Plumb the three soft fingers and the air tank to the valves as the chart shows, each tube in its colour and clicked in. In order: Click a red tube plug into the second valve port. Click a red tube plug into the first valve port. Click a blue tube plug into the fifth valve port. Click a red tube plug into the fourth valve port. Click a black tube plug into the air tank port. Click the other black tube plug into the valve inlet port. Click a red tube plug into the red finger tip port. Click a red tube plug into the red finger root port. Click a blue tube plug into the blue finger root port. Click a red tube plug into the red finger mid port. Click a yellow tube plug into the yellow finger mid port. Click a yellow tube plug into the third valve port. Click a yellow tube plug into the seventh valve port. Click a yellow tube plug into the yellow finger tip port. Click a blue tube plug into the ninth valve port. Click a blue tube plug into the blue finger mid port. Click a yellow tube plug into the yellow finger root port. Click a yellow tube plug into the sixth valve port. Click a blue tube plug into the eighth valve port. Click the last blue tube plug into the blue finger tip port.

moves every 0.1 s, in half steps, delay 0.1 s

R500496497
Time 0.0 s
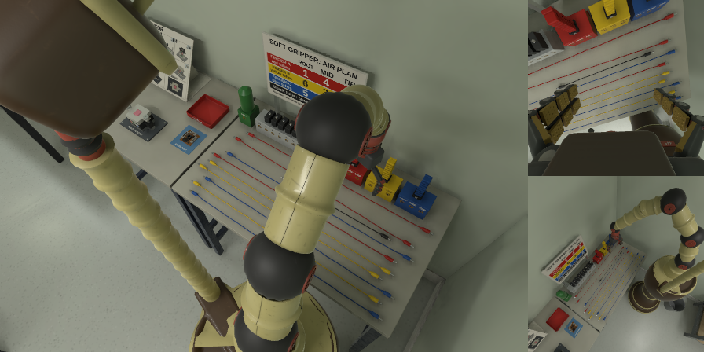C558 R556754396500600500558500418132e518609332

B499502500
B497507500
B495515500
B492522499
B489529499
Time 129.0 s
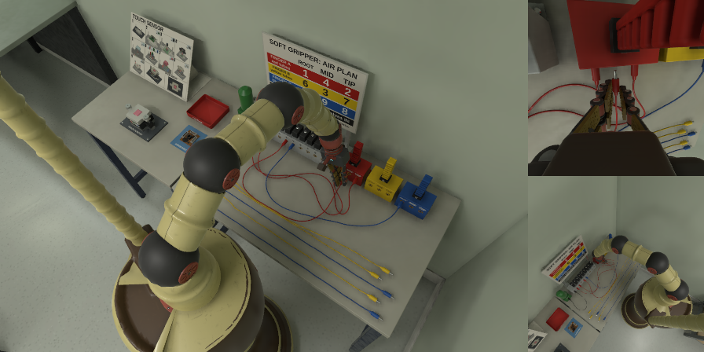C558 R552812428522596483577472442012e497660391

R504496501
R509496505501498498500
R511496509
R509496507
R508496509
R509496512
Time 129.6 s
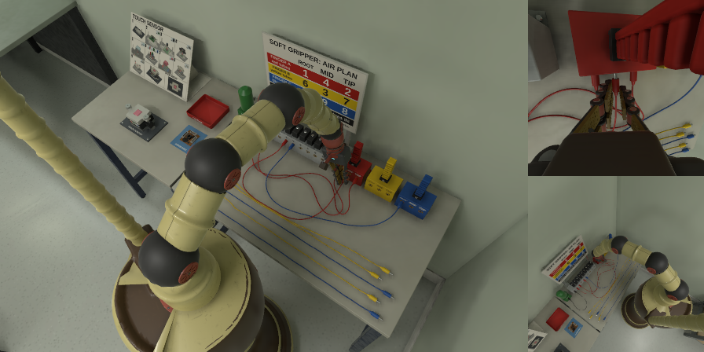C558 R554812430523596483577472443012e497661392

R510494513
R512492514
R513492516
R514490518
R514492518
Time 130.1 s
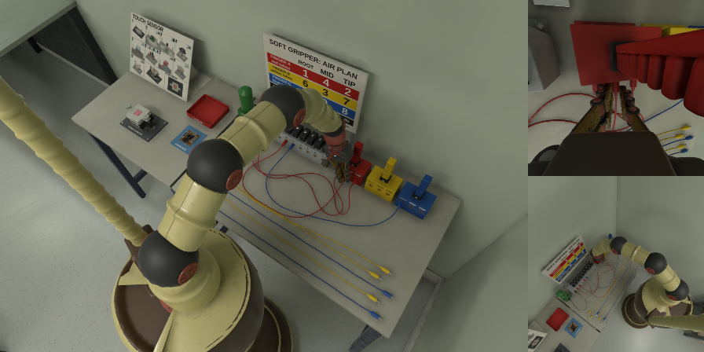C558 R556812432522596482577472443012e498663393

R510492513
R505492504
R501494498
R500494497
hold
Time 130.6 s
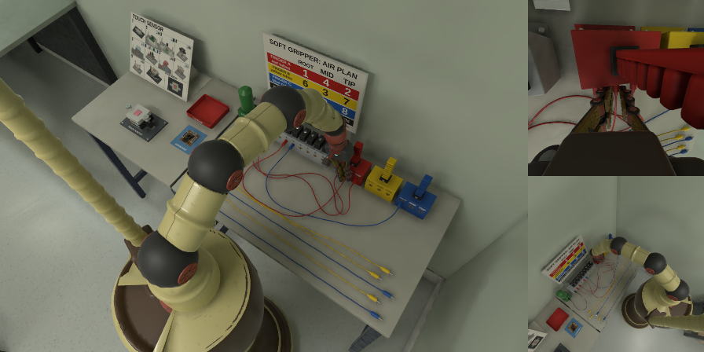C558 R556812433522596483577472443012e498664393

hold
R498494499502500501514
R498494499502500501510
hold
hold
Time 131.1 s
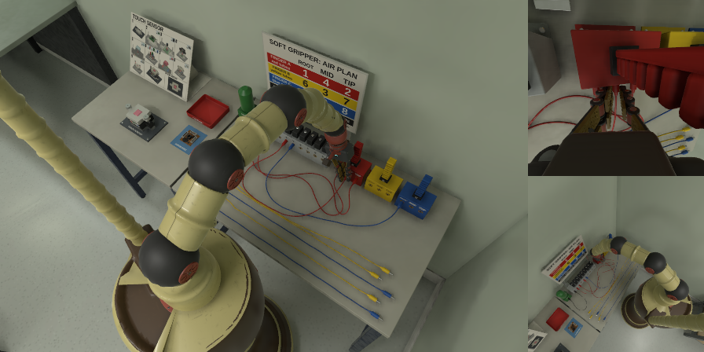C558 R556812433521596483577473443013e498663393

R498496496
hold
R498488496
R492476497
R493462487501502498500
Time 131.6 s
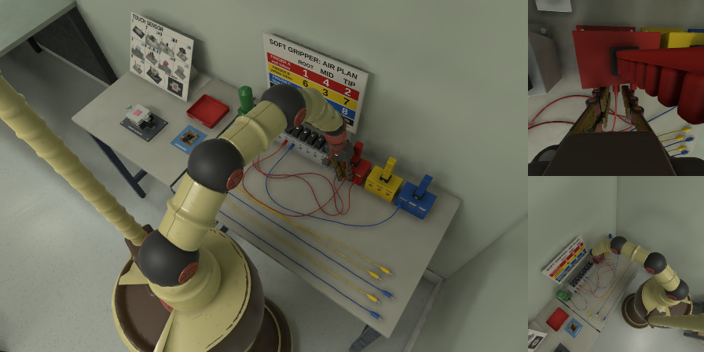C558 R556812433522596483578473443022e498663393

R493454467500508500500
R502458433503518502505
R517472404503530505500
R530488384505546507500
R534498379507558508500
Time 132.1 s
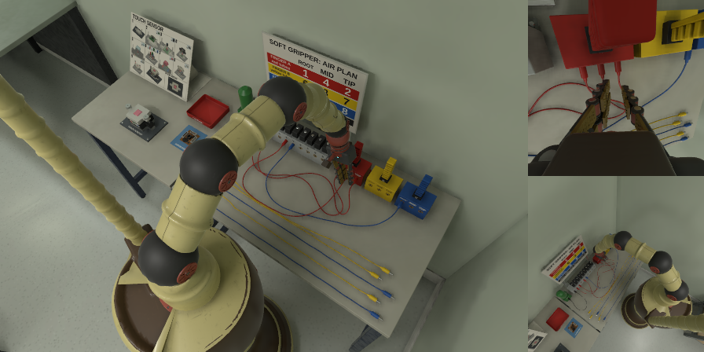C558 R557802419518597483568475431023e502650383

R535500385509564507500
R533502391511566506500
R531504392510568503500
R533504391510568503500
R536502390512568501500
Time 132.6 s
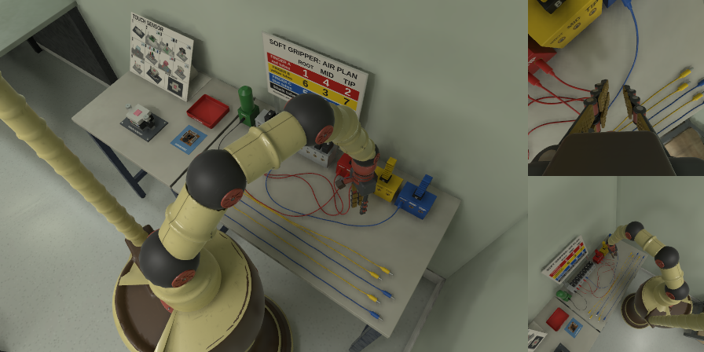C558 R565804393504599485525484404027e512648369

R537504392513568500500
R536506393511566499500
R533506396510564497500
R531508402508558496500
R528510410507548495500
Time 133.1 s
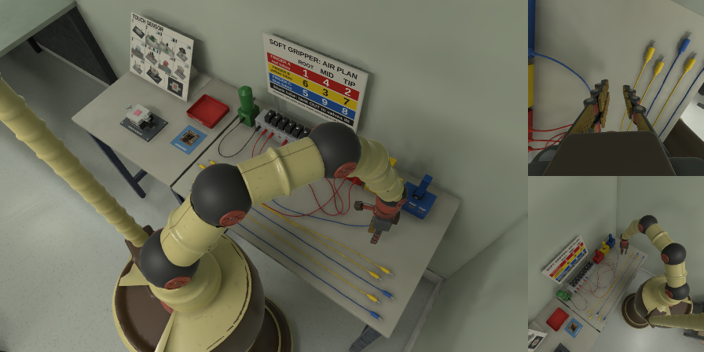C558 R574806366498600495466495406027e522647348

R522514421505536497500
R516516434502524497500
R513514452500516497500
R506508469500510497500
R501502486
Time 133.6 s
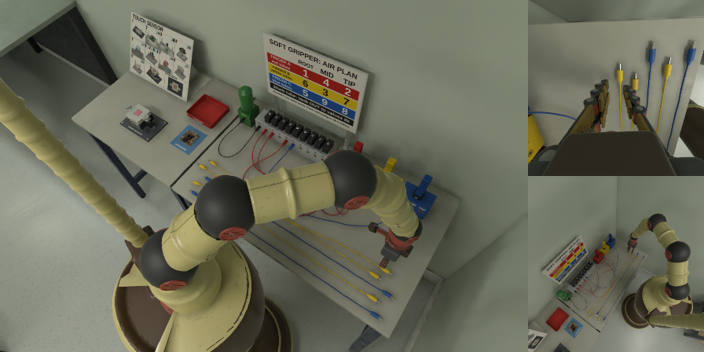C558 R580810346500600500439500420027e526650335

R497498495
hold
R498496499500500500500
hold
hold
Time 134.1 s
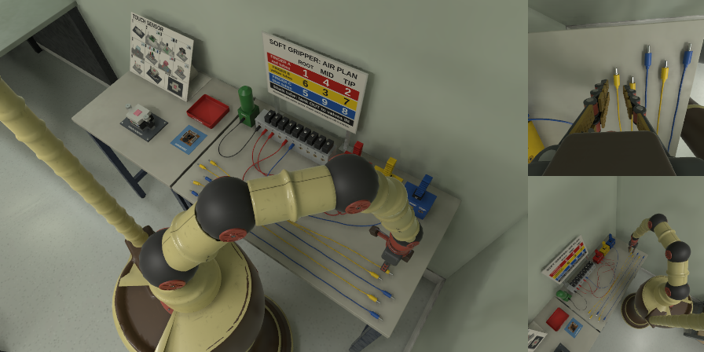C558 R580811344501600500438500422027e527650333

R493512502
R492530504500498500500
R490544503
R498542503500498500500
R496534502
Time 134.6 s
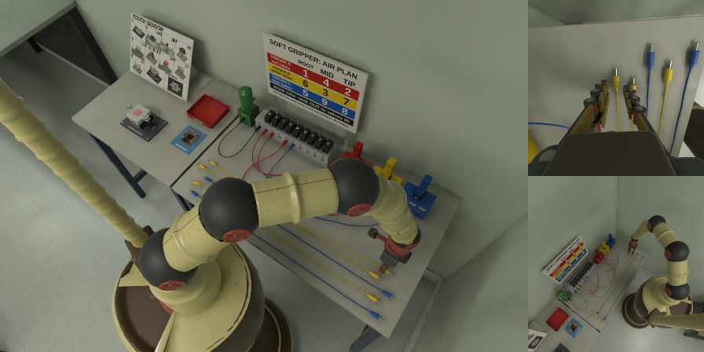C558 R579816345500600500439500421027e528655334

R496522502
R497508500
hold
R496498499
R496498499500500500490
